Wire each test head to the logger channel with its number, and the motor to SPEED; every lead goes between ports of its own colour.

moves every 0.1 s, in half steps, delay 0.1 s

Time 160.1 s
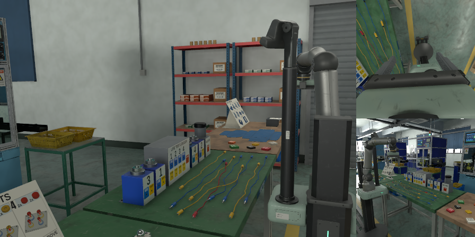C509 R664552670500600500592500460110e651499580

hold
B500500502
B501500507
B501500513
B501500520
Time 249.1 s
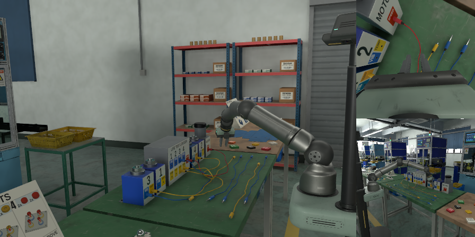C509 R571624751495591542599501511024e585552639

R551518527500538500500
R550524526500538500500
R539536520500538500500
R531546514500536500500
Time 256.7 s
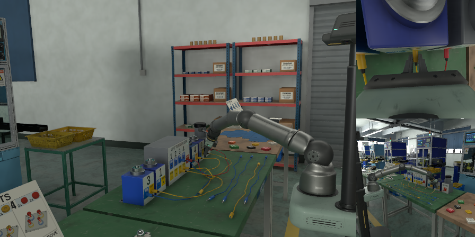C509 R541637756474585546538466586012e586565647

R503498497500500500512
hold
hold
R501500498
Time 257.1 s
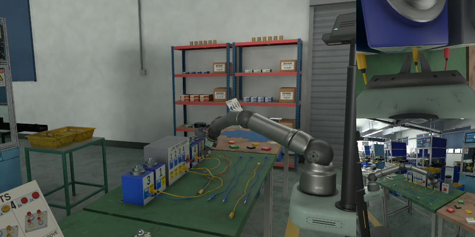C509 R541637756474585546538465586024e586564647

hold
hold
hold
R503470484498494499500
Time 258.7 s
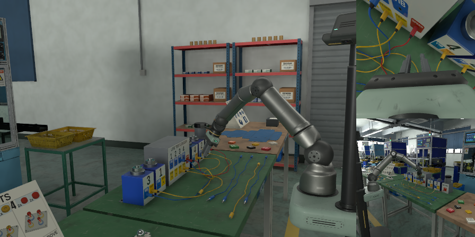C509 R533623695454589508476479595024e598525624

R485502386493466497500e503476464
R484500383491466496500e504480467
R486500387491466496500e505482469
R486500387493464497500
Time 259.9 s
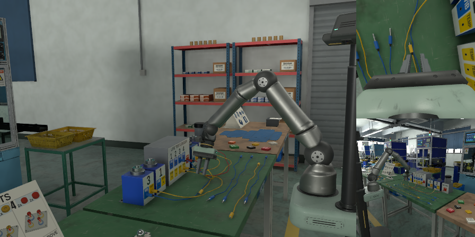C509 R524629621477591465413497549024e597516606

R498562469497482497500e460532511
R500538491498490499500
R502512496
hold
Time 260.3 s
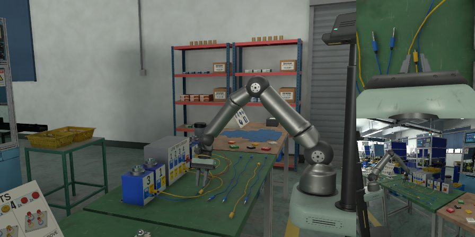C509 R524640615484591461408500539024e589522606

hold
R498514499500500500496
R497528497
R497530497
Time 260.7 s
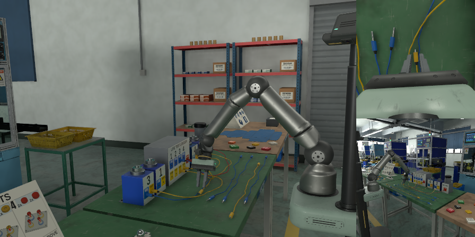C509 R524642614484591461408500538020e589523607

R500522500
R502512501
hold
R500500500
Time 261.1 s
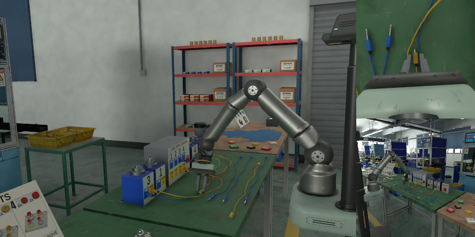C509 R524646614484591461408500539020e587525608

R500500500500498500480
hold
hold
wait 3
R498476504500506500500
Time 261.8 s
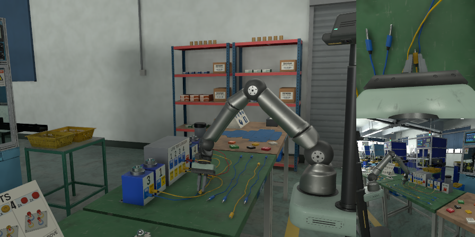C509 R524646614484591461407500538012e587525608

R496452505500514500500
R495448507500524500500
R493454512500532500500
R492456514500536500500
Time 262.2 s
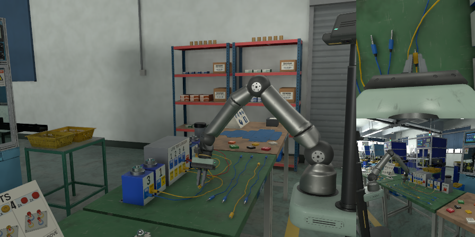C509 R523638615480591463412500547012e591521606

R491458516500538500500
R490462524500538500500
R487466529500538500500
R485474535500538500500
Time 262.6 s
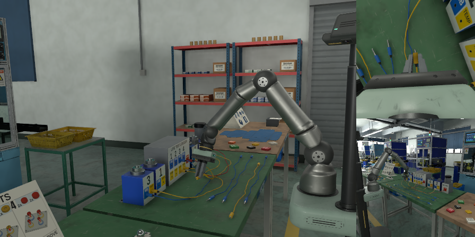C509 R521629619470591470429500570012e597515602

R483480538500536500500
R482486545500536500500
R484492546500538500500e491504490
R484498546500538500500
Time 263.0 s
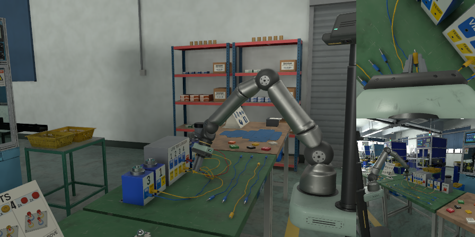C509 R518624628463591479452500588012e598514600

R484500546502538501500
R483502547502538501500
R483506547500536500500
R485510544500536500500
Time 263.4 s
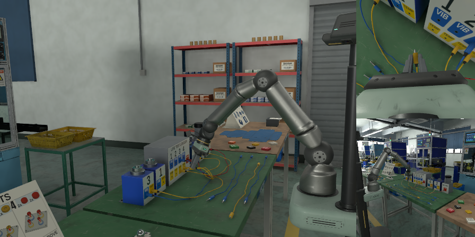C509 R514624638458590491480500598012e595516599

R485514544500538500500
R488522538500538500500
R489530535502536501500
R492536527502536501500
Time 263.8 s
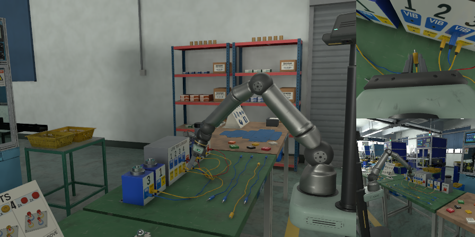C509 R511627647458591503508501600012e590519598

R491540520500536500500
R485536520500532500500
R479530519500524500500
R486518511500514500500
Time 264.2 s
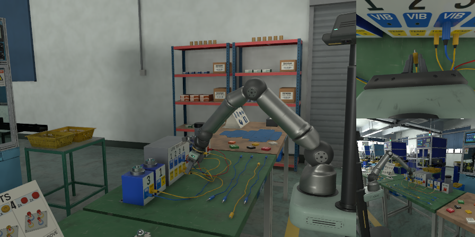C509 R508635653460590514534500594012e583525596

hold
hold
hold
R486500507
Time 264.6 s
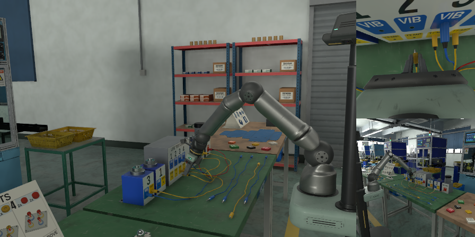C509 R507637654461590517540500592012e580527595

R472500514
R469502515501500498500
R473500512
R479498508
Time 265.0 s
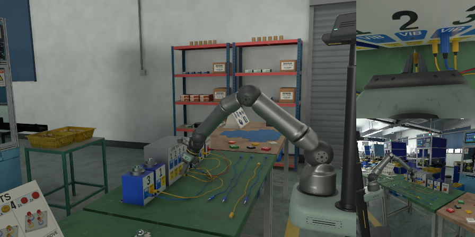C509 R502638656461591517540500592012e577531595

R482500507
R484500506501500503500e490512498
R483500508
R478500510502500505500
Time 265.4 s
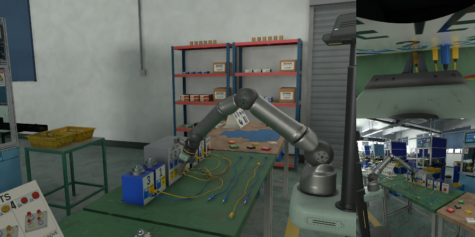C509 R498638658461591517540500592012e574534595

R475500511
R481498509504500506500
R482498507504500506500
R492498503503500503500
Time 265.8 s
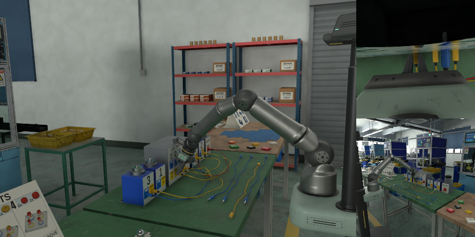C509 R497638658461591517540500592012e573535595

R500498500501500503500
R503498499
R503498499500500500500
hold
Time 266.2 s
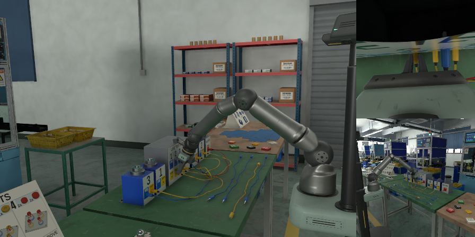C509 R497638658461590517540500592012e574534595

hold
R503498499500500500511
hold
hold
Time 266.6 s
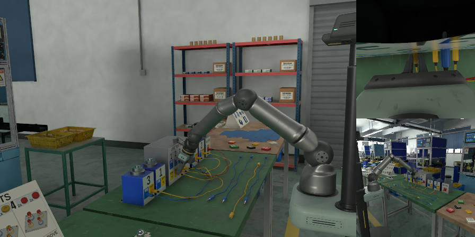C509 R497638658461591517540500592018e574535595

hold
hold
hold
R510474491500494500500
R520448480500486500500
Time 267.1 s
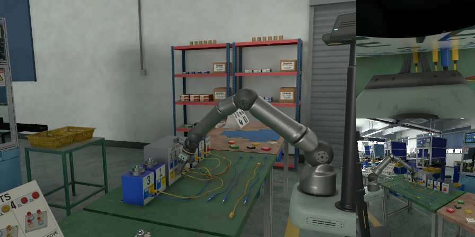C509 R497637658461591517540500592023e574534595

R527442464500476500500
R528454451500468500500
R535468441500462500500
R539482432498462499500
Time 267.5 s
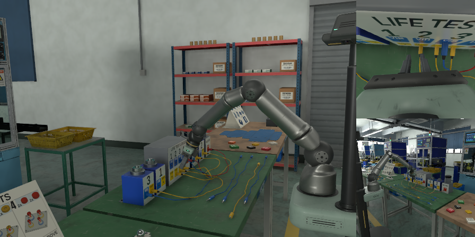C509 R503626651458590510524500597023e583524594

R540492430498462499500
R540496428500462500500e540470494
R541498431500462500500
R540498428499462497500
